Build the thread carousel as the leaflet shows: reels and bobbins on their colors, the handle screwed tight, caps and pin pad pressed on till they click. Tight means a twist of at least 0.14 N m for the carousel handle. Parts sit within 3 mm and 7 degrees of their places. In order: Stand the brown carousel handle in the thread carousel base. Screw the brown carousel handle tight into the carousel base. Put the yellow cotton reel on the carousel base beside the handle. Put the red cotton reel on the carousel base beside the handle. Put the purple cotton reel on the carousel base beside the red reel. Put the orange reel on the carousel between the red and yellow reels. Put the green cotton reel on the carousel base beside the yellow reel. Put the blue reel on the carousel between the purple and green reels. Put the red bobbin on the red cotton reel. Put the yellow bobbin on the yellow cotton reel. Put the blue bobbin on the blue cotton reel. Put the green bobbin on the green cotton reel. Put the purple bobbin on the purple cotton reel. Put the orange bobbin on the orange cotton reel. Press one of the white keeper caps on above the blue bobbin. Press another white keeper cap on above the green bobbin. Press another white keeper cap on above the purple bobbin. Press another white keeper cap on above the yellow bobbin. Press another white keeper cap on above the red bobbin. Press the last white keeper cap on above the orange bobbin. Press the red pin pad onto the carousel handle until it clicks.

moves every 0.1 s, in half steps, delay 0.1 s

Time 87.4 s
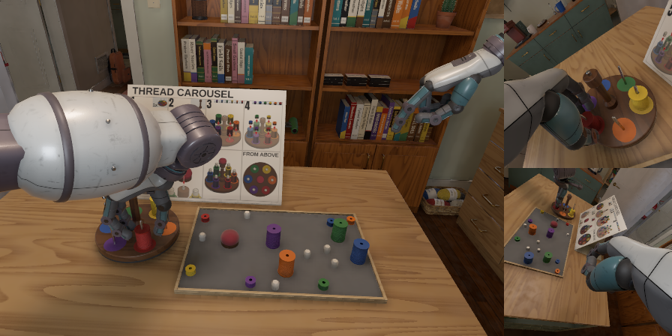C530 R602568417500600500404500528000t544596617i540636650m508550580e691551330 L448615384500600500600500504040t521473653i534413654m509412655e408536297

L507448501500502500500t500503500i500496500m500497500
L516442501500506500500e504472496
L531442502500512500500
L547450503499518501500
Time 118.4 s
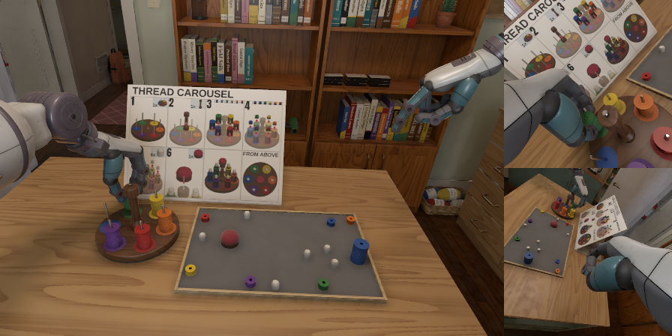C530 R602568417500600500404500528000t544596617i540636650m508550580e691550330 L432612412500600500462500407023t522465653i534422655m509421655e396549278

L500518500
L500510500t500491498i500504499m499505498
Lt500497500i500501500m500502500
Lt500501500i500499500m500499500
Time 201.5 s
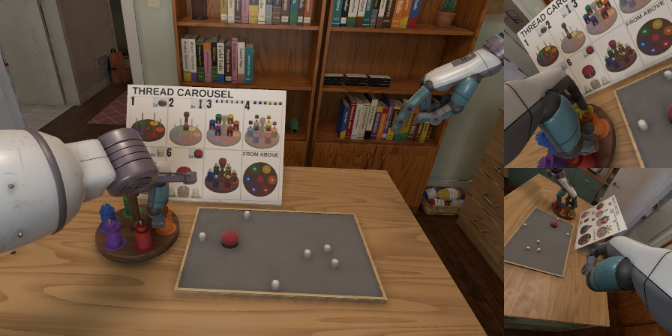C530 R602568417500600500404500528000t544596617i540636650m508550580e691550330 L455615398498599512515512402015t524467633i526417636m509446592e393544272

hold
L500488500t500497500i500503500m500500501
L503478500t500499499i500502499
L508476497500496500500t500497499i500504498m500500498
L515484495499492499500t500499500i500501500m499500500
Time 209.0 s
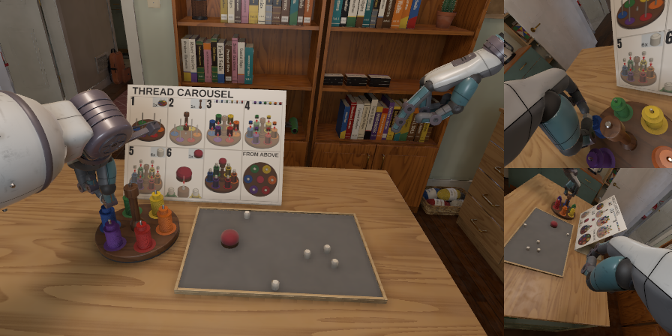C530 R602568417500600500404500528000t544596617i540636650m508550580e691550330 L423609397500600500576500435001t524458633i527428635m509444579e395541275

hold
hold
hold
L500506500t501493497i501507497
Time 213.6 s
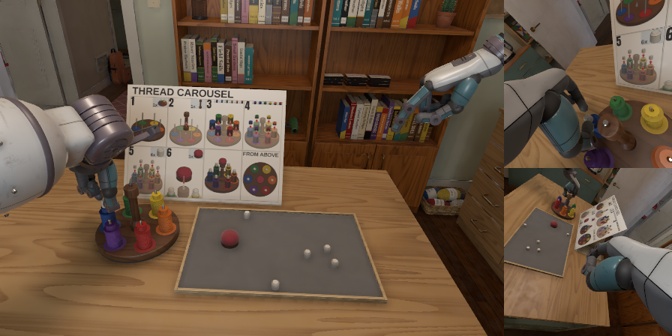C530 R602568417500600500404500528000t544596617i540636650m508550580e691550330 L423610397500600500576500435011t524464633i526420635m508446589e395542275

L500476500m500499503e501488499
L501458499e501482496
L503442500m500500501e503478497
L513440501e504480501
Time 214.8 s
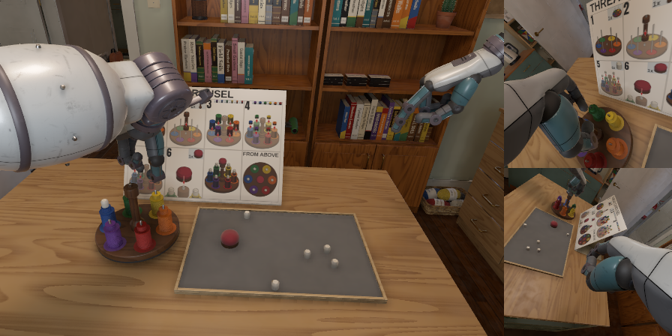C530 R602568417500600500404500528000t544596617i540636650m508550580e691550330 L452596403500600501579500439011t524464633i526420635m509446593e406531292

L605530522500496500500e556494577
L605534522499496499500e559496574
L605536522499496499500e560502573
L604538523500496500500e563508573
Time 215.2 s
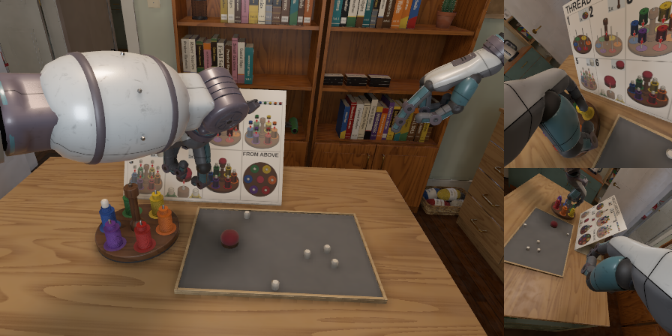C530 R602568417500600500404500528000t544596617i540636650m508550580e691551330 L474602408500600500581500441011t524464633i526420635m509446593e418530308

L603540522500494500500e566508570
L595546518e566510564
L584548516500496500500
L567546513
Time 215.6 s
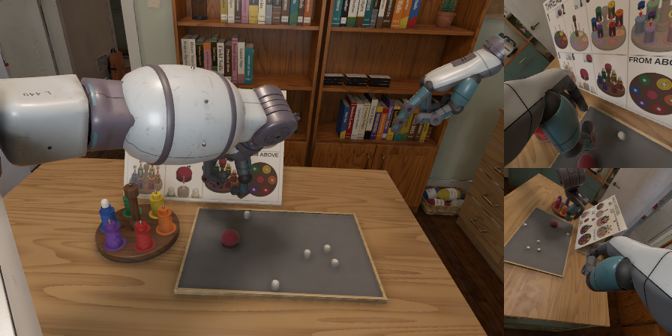C530 R602568417500600500404500528000t544596617i540636650m508550580e691550330 L494611412500600500583500444011t524464633i526420635m509446593e432533321

L548546510
L527540506
L511534502
L503522500501498499500e503504506
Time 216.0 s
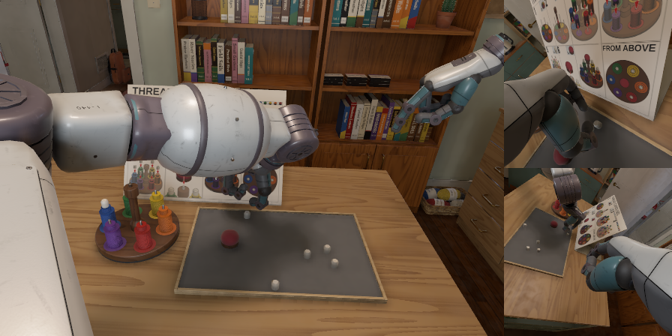C530 R602568417500600500404500528000t544596617i540636650m508550580e691550330 L500620413500600500583500444011t524464633i526420635m509446593e437538327

L500510500e501498501
hold
hold
hold
L499510501
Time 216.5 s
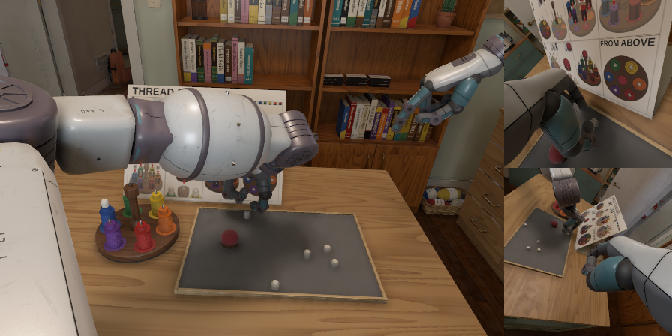C530 R602568417500600500404500528000t544596617i540636650m508550580e691550330 L501621413500600500584500445011t524464633i526420635m509446593e437537327

L499520501
L500528500
L500528500
L500524500
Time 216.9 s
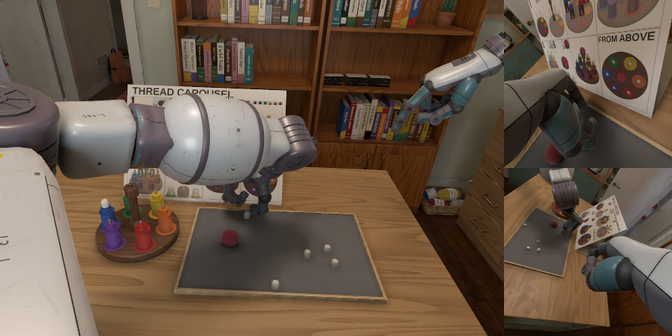C530 R602568417500600500404500528000t544596617i540636650m508550580e691550330 L501625413500600500584500445011t524464633i526420635m509446593e438540328

L500518500t500499500i500502500
L500512500t500495500i501505500
L500510500
Li501505500
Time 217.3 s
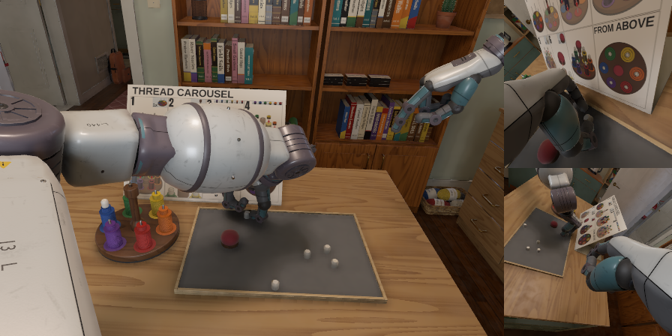C530 R602568417500600500404500528000t544596617i540636650m508550580e691550330 L500628413500600500584500445007t524462633i526423636m509446593e438542328

Lt500498500i500505500
Lt500498500i500505500
Lt500502499i500501499
Lt500499498i500502498m500500499
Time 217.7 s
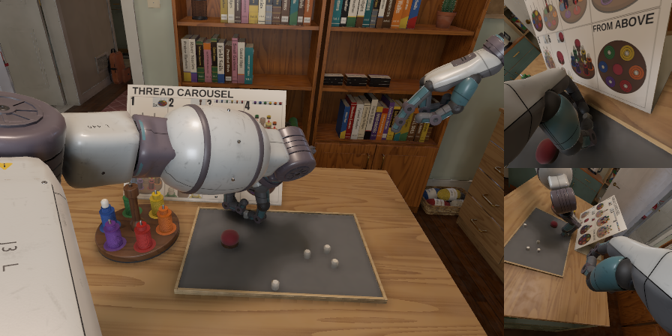C530 R602568417500600500404500528000t544596617i540636650m508550580e691550330 L500629413500600500584500445002t524459634i527427636m509446593e438542328

Lt501496497i501504497m500501496
Lt501493497i501505497
Lt501494498m500500496
Lt501494498i501506498m500500496
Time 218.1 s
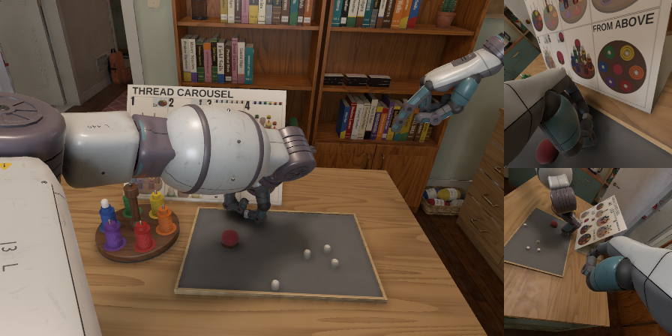C530 R602568417500600500404500528000t544596617i540636650m508550580e691550330 L500629413500600500584500445001t524459632i527428634m509446590e438542328

Lm500500496
Lm500500496
L500498500t501494498m500500496
L497486500
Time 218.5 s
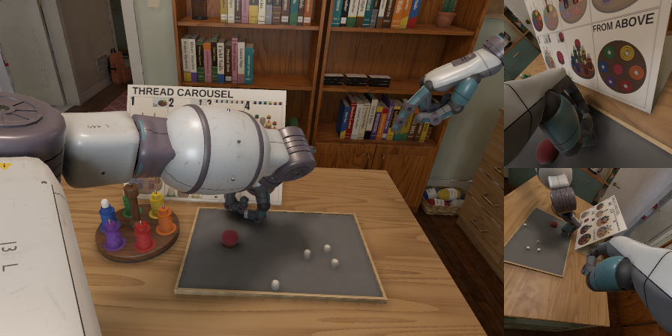C530 R602568417500600500404500528000t544596617i540636650m508550580e691550330 L500629413500600500584500445001t524459632i527429635m509446584e438542328

L494470500m500500496e496480493
L479456499500498500500e488470486
L459448497500494500500
L432448497500490500500m500498498
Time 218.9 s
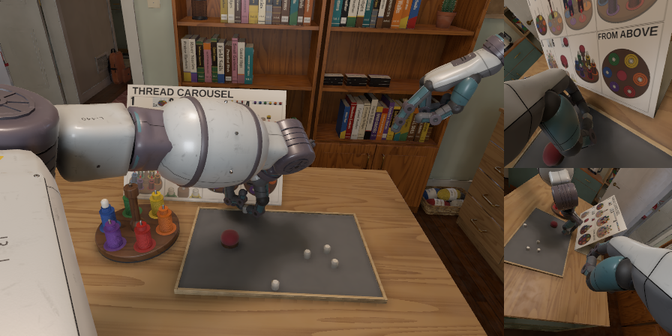C530 R602568417500600500404500528000t544596617i540636650m508550580e691550330 L498622413500600500584500446001t524459632i527429635m509446580e435538325

L412448497500486500500e456476459
L399452496499484501500
L395454495499484501500
L391458496500484500500e453488453
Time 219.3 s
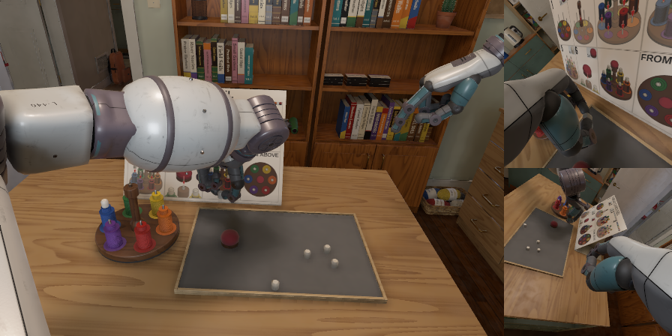C530 R602568417500600500404500528000t544596617i540636650m508550580e691551330 L482613413500600500588500453002t524459632i527429635m509444578e428534319

L389462495500484500500e456488453
L389466495500482500500e460488455
L389472495499482501500e463496457
L392474498499484501500e468498461
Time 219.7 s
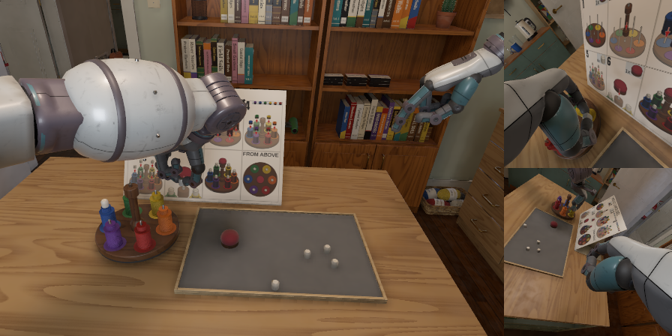C530 R602568417500600500404500528000t544596617i540636650m508550580e691550330 L457604411501600500594500465002t524459632i527429635m509444578e417532307

L399480496499484501500e472500466
L412490494500486500500e476504472
L428500495501488501500e482508481
L449514499501492501500e488510489
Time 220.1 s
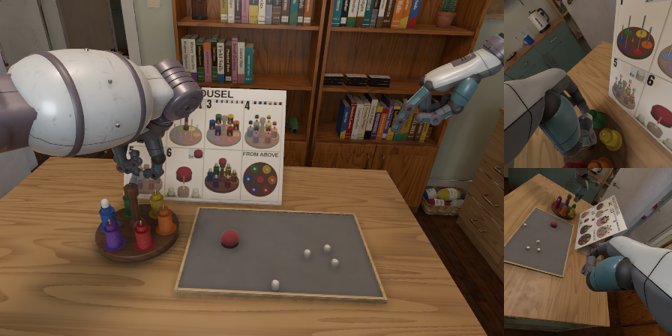C530 R602568417500600500404500528000t544596617i540636650m508550580e691550330 L439601411501600500597499474002t524459632i527429635m509444578e413533302

L467526500e493514496
L486526500e497508500
L496526499
L500514500
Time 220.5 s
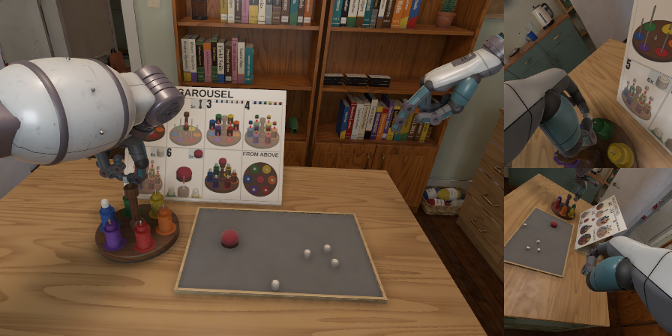C530 R602568417500600500404500528000t544596617i540636650m508550580e691550330 L431606411500600500598500478002t524459632i527429635m509444578e410535300

L500508500
hold
hold
L501504499
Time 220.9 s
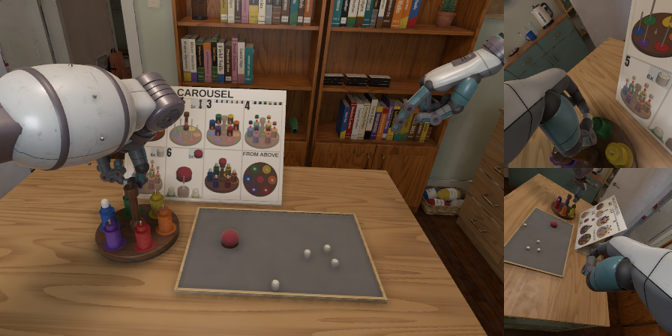C530 R602568417500600500404500528000t544596617i540636650m508550580e691550330 L431607411500600500598500478002t524459632i527429635m509444578e410535300

L501508499
L501512499
L500512500500498500500
L500512500
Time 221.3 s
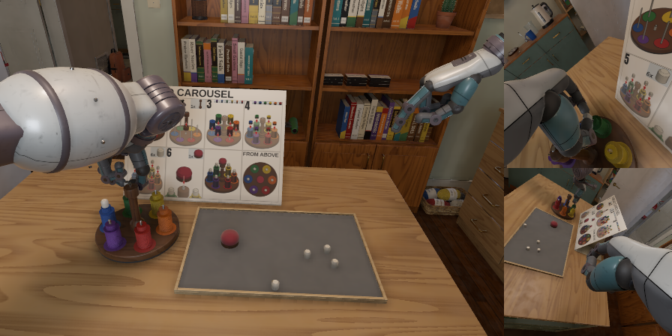C530 R602568417500600500404500528000t544596617i540636650m508550580e691550330 L431609410500600500598500478002t524459632i527429635m509444578e410536300

L500512500
hold
hold
hold
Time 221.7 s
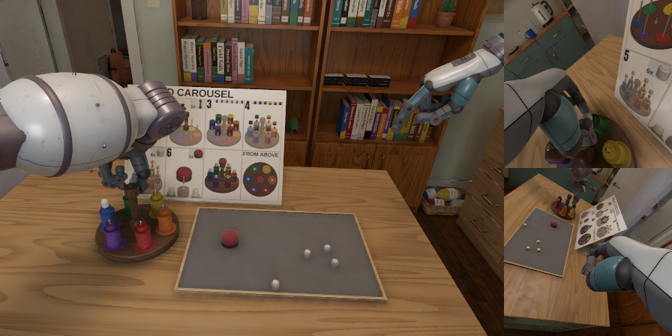C530 R602568417500600500404500528000t544596617i540636650m508550580e691550330 L431611410500600500598500479002t524459632i527428635m509444578e410537301

L500506500t501493498i501507497
L500512500t501491497i502508496
L500516500
L500516500t501491497i502509496
L500518500
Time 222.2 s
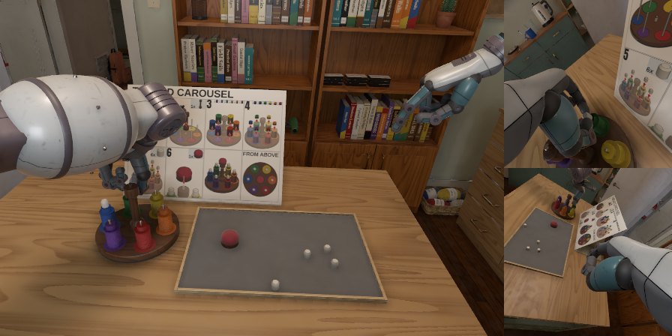C530 R602568417500600500404500528000t544596617i540636650m508550580e691550330 L431612410500600501598500479001t524458632i528428635m509444578e410538301

L500518500
hold
hold
L501508501
L501500501
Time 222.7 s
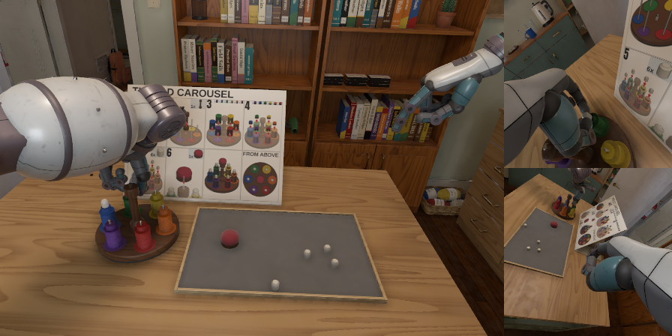C530 R602568417500600500404500528000t544596617i540636650m508550580e691550330 L431612410500600501598500479001t524458632i528428635m509444578e410538301

L501494501
L500492500
hold
hold
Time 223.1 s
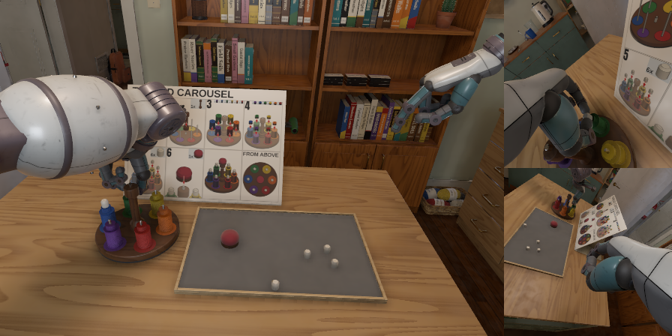C530 R602568417500600500404500528000t544596617i540636650m508550580e691550330 L431611410500600500598500479001t524458633i528428636m509444578e410538301

hold
L501498499t501495498i500505497
L501500499t500500499i500501500
Lt500501500i500499500
L500500500t500501500
Lt500501500i500499500
Lt500501500
Lt500505500i500495499m500500501
Lt501506500i499491499m500501506
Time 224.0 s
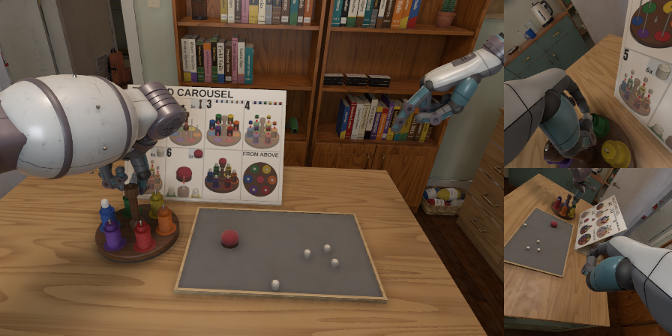C530 R602568417500600500404500528000t544596617i540636650m508550580e691550330 L431611410500600500598500479005t523460633i527426636m509444578e410538301

Li499493499m500500507
Lt501501500i499497500m500500507
L500498500t500499500m500500507
L500486500m500501506e504484501
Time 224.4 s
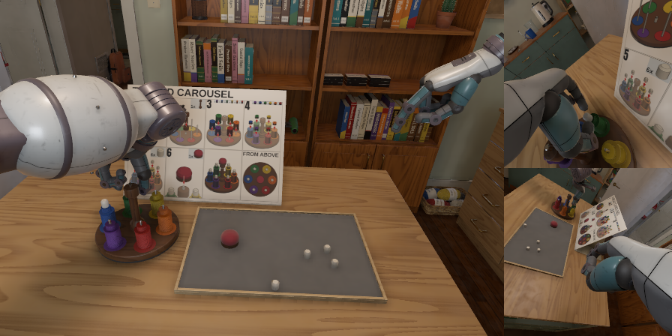C530 R602568417500600500404500528000t544596617i540636650m508550580e691550330 L431611410500600500598500479013t524465633i526419635m509444586e410538301

L501472499m500501505e501482496
L511464497500504500500m500501503e500484494
L524470492500506500500e501488499
L546476489500512500500e501484496
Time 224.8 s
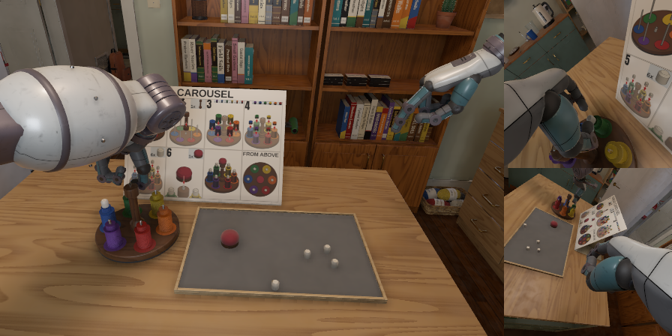C530 R602568417500600500404500528000t544596617i540636650m508550580e691550330 L433606410500600501597500477011t524464633i526419635m509446592e410535300

L567482481500518500500
L590488474499524501500
L604492471499526501500e509490508
L611500470499528499500e513486512
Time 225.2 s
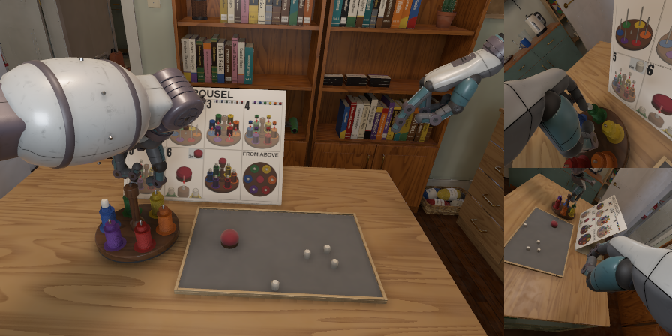C530 R602568417500600500404500528000t544596617i540636650m508550580e691550330 L448603406499600501593501464011t524464633i526419635m509446593e411533300

L612504468499530499500e512488511
L614508469499530499500e515492517
L612510471499530499500e518498522
L612510471499530499500e521496525
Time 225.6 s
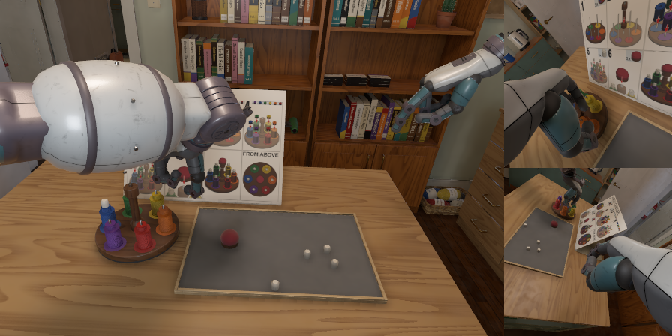C530 R602568417500600500404500528000t544596617i540636650m508550580e691550330 L471604399499600500584501446011t524464633i526419635m509446593e415531304

L611512470499528499500e525496529
L612512468499528499500e532492533
L614516469499530499500e535494536
L611518470499530499500e537498537
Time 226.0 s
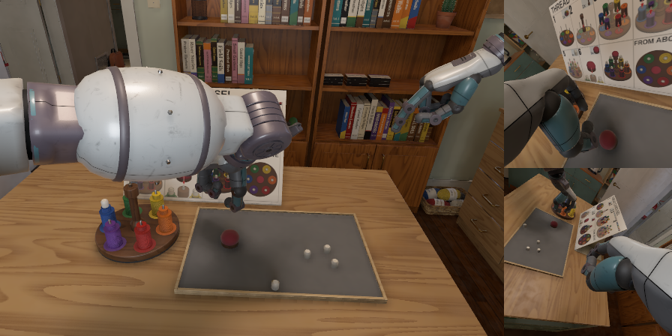C530 R602568417500600500404500528000t544596617i540636650m508550580e691550330 L494606393499600500571501430011t524464633i526419635m509446593e421529311

L609518471500528497500e538502538
L608522470500528497500e542500540
L607524471501528499500
L595526474500526500500
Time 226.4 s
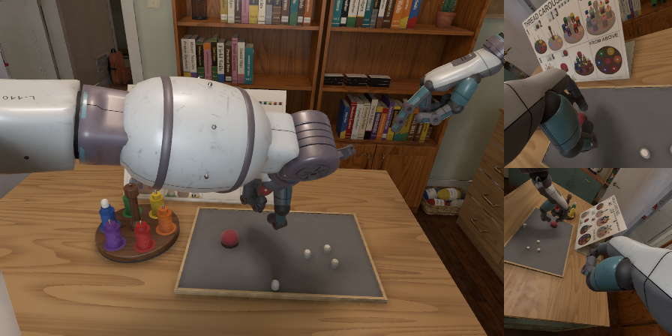C530 R602568417500600500404500528000t544596617i540636650m508550580e691550330 L516610387500600500555500417011t524464633i526419635m509446593e430529319

L581530478499522499500e541512535
L560532482499516499500e533514529
L542534487500510497500e526514522
L522532494
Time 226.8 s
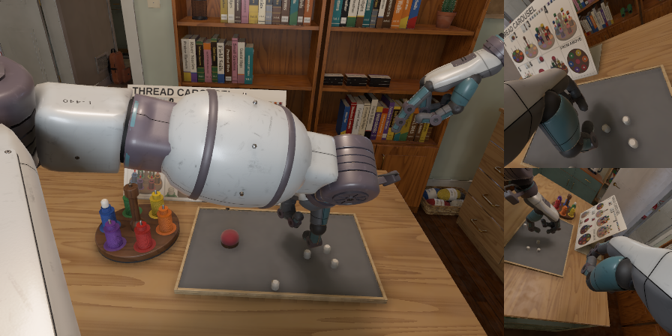C530 R602568417500600500404500528000t544596617i540636650m508550580e691550330 L532616383499600500543500410011t524464633i526419635m509446593e438532326

L507528498501502499500
L500516500
hold
hold
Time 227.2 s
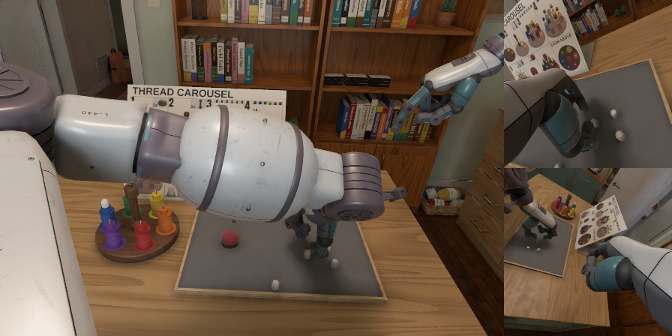C530 R602568417500600500404500528000t544596617i540636650m508550580e691550330 L534621382500600500542500409011t524464633i526419635m509446593e438534327

L499510501
L499520501
L499528501
L499528501
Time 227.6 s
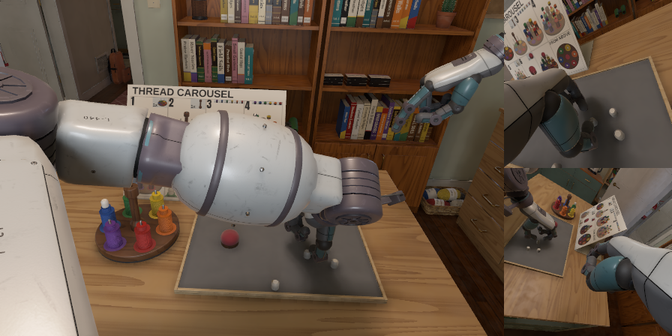C530 R602568417500600500404500528000t544596617i540636650m508550580e691550330 L534624382500600500542500409011t524464633i526419635m509446593e438536327

L499524501
L500518500t500499500i500502500
L500514500t500496500i500505500e503504503
L500510500t500492500e501500501
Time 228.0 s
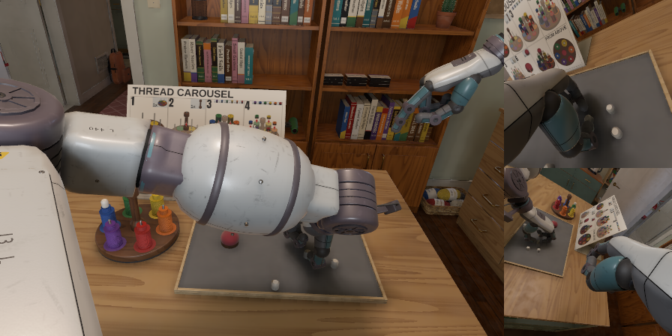C530 R602568417500600500404500528000t544596617i540636650m508550580e691550330 L533628382500600500542500409009t524463633i526421635m509446593e439539328

Lt500497500i500505500e504498501
Lt500498500i501505500
Lt500499500i501505500
Lt500502500i500501500
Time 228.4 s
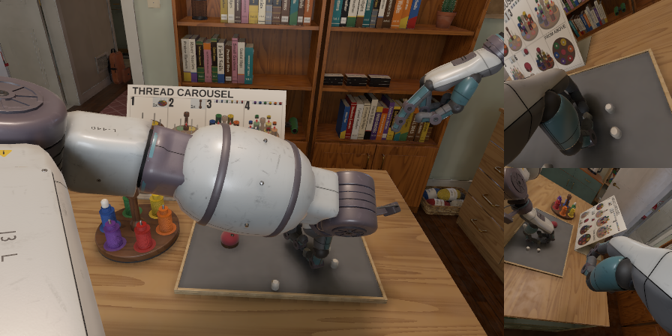C530 R602568417500600500404500528000t544596617i540636650m508550580e691550330 L533629383500600501542500409003t524459633i527426635m509446593e439538328

Lt500500499i500501499m500500499
Lt500497498i500503498m500500496
Lt501494497i501505497
Lm500500496
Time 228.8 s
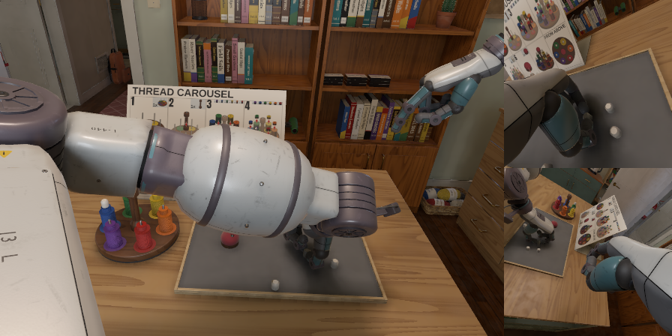C530 R602568417500600500404500528000t544596617i540636650m508550580e691550330 L533629383500600500542500409002t524459633i527428635m509446589e439538328

Lt501493498i501506498m500500496
Lm500500496
Lm500500496
Lm500500496
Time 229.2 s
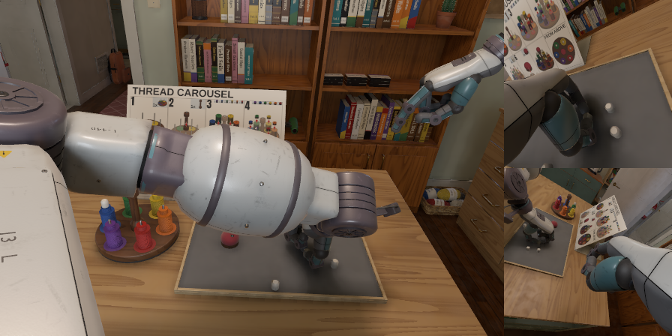C530 R602568417500600500404500528000t544596617i540636650m508550580e691550330 L533629383500600500542500409001t524458633i527428635m509446585e439538328

Lm500500496
L500492500
L499476499m500499497
L490458499500498500500
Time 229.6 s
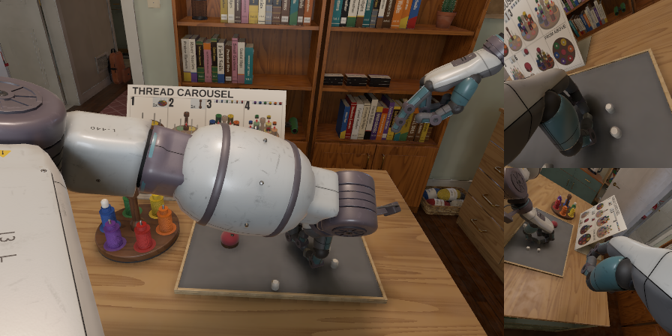C530 R602568417500600500404500528000t544596617i540636650m508550580e691550330 L533627382500600500542500409001t524458633i527428635m509446581e438538328

L479446499500496500500e481470479
L458438501500492500500e468462467
L434438501500488500500e455466455
L412444500499484501500e442476445
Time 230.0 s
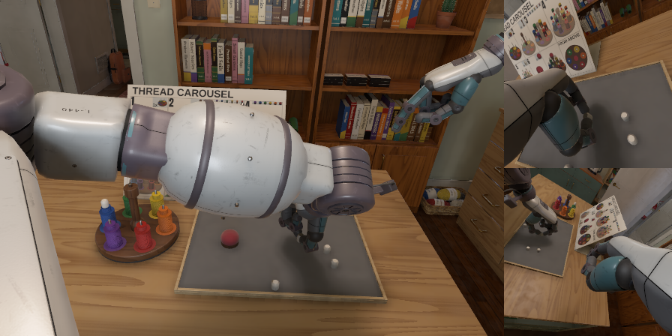C530 R602568417500600500404500528000t544596617i540636650m508550580e691550330 L525615382500600501546501411001t524458633i527428635m509445579e432531321

L400452502497482500500e439484440
L394460502499482499500e436490434
L390468501500480500500e438496434
L388474499500480503500e443500435
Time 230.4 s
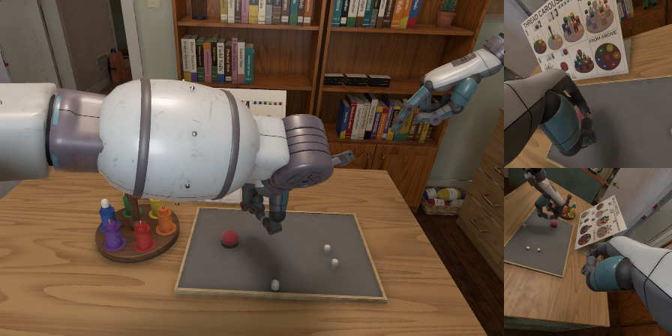C530 R602568417500600500404500528000t544596617i540636650m508550580e691550330 L504606383501600500558500418001t524458633i527428635m509445579e419529308

L390478501499480501500e447504437
L388482502499480501500e450506437
L385484502500478500500e453510436
L385486499501478501500e457510438
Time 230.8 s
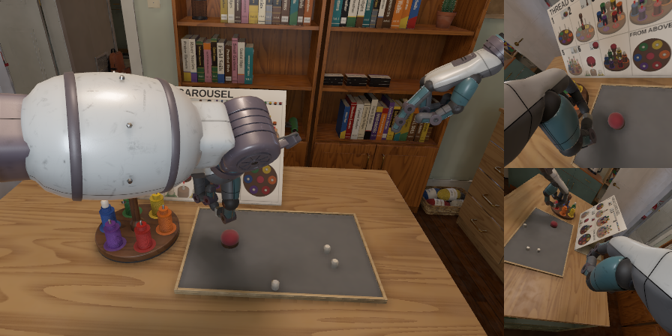C530 R602568417500600500404500528000t544596617i540636650m508550580e691550330 L484603383501600500567499426001t524458633i527428635m509445579e410530298

L387486501501478501500e461512442
L387488501499480501500e464510442
L385492502499480501500e469514446
L390494501499480501500e470514447
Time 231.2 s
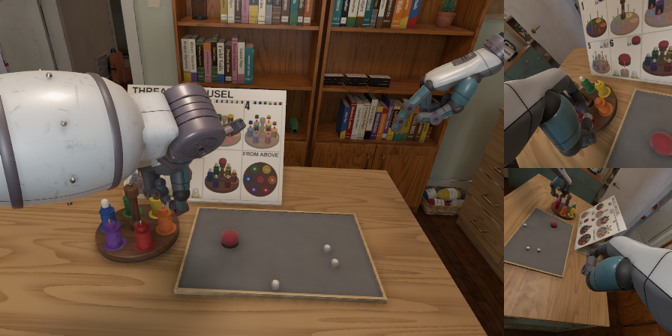C530 R602568417500600500404500528000t544596617i540636650m508550580e691550330 L460600383501600500578499437001t524458633i527428635m509445579e401532285

L392496501501480501500e476518456
L402502502501482501500e480516462
L417510501500484503500e485516472
L438516502500488503500e489510479
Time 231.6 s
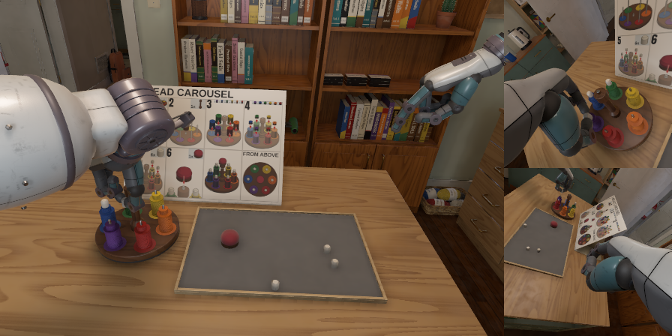C530 R602568417500600500404500528000t544596617i540636650m508550580e691550330 L437600383501600500586500449001t524458633i527428635m509445579e395537274

L459524500500492500500
L476528499500496500500
L489526500
L499520501
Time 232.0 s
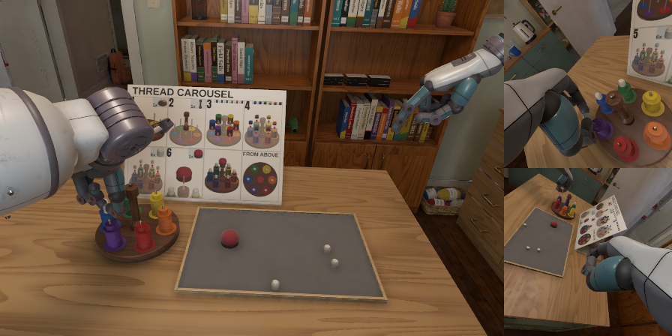C530 R602568417500600500404500528000t544596617i540636650m508550580e691550330 L431606383501600500588499452001t524458633i527428635m509445579e394539272

L501510501501500501500
hold
hold
hold
L501504499
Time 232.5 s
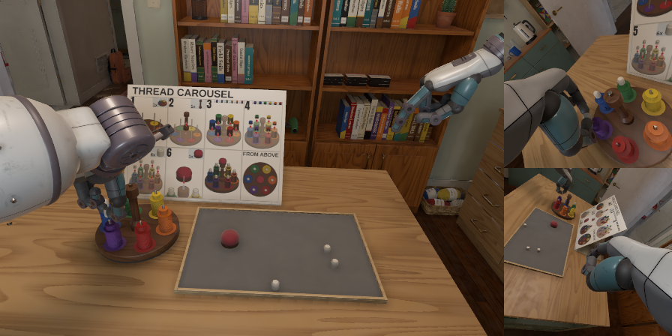C530 R602568417500600500404500528000t544596617i540636650m508550580e691550330 L431607383500600500588500452001t524458633i527428635m509445579e394539272

L501508496
L500512497
L500512500
L500512500
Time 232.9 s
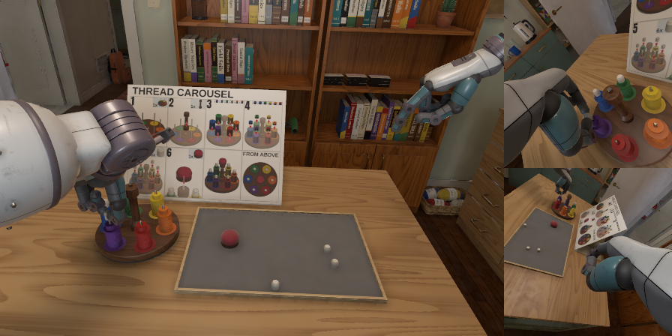C530 R602568417500600500404500528000t544596617i540636650m508550580e691550330 L431609383500600500588500452001t524458633i527428635m509445579e394540272

L500512500
hold
hold
L500500500
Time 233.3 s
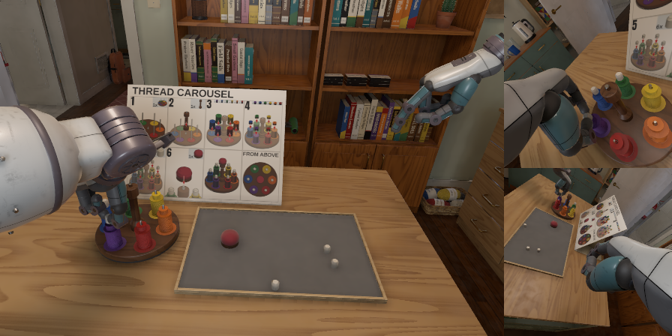C530 R602568417500600500404500528000t544596617i540636650m508550580e691550330 L431611383500600500588500452001t524458633i527428635m509445579e394541272

hold
L500502500t501493497i501507497
L500506500t502491496i502508496m500499499
L500512500
L500514500t502490496i502509496
L500516500t501491497
